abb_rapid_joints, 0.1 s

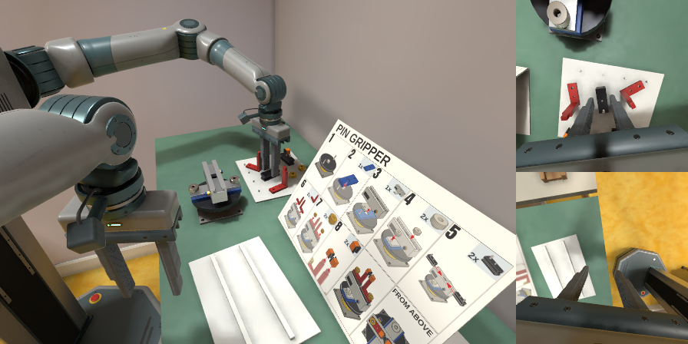R joints 105 48 -102 126 -83 84 -17, 486 -218 148, 0 1 -100, -100 -5 0, 64. L joints 98 39 -114 86 98 -71 -98, 674 282 36, 0 0 -100, -60 80 0, 38. Torso joints 673. Base. Camera 666 -472 519, -4 84 -55, 100 2 -3
T_ROB_R: MoveAbsJ [104.7,48.2,-101.6,126.1,-82.5,83.5,-16.6], vmax, fine, tool0;
T_ROB_R: g_MoveTo 63.9;
T_ROB_L: MoveAbsJ [97.9,38.8,-114.5,86.4,97.7,-71.0,-98.3], vmax, fine, tool0;
T_ROB_L: g_MoveTo 37.7;
Set_torso [673.2];
Set_base [0.0,0.0,0.0];

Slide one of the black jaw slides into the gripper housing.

T_ROB_L: MoveAbsJ [97.6,38.8,-114.5,86.5,97.4,-70.7,-98.2], vmax, fine, tool0;
Set_base [0.0,-0.2,0.0];
